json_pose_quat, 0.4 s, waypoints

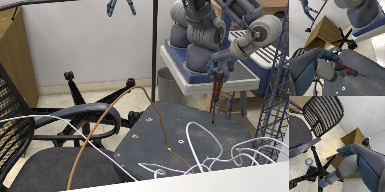R 521 7 952, 0 0 -100, 100 0 0, 81, tips 13 -10 103, 18 89 104, 3 90 105, -11 90 102. L 259 424 849, 3 -3 -100, -62 78 -4, 20, tips 12 -21 104, 20 -51 105, 4 -55 105, -8 -37 47. Camera 650 1224 1289, -16 -84 -51, -98 18 1
{"right": {"position": [0.521, 0.007, 0.952], "rotation": [0.000, -0.707, -0.707, 0.001], "gripper": 0.081, "thumb": [0.013, -0.010, 0.103], "index": [0.018, 0.089, 0.104], "middle": [0.003, 0.090, 0.105], "ring": [-0.011, 0.090, 0.102]}, "left": {"position": [0.259, 0.424, 0.849], "rotation": [0.010, -0.331, 0.943, -0.020], "gripper": 0.020, "thumb": [0.012, -0.021, 0.104], "index": [0.020, -0.051, 0.105], "middle": [0.004, -0.055, 0.105], "ring": [-0.008, -0.037, 0.047]}}

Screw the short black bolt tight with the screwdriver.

{"right": {"position": [0.520, 0.007, 0.951], "rotation": [0.000, -0.707, -0.707, 0.000]}, "left": {"position": [0.262, 0.425, 0.848], "rotation": [0.018, -0.678, 0.735, -0.016], "gripper": 0.004, "thumb": [0.010, -0.042, 0.097], "index": [0.020, -0.049, 0.104], "middle": [0.004, -0.039, 0.097], "ring": [-0.008, -0.036, 0.047]}}
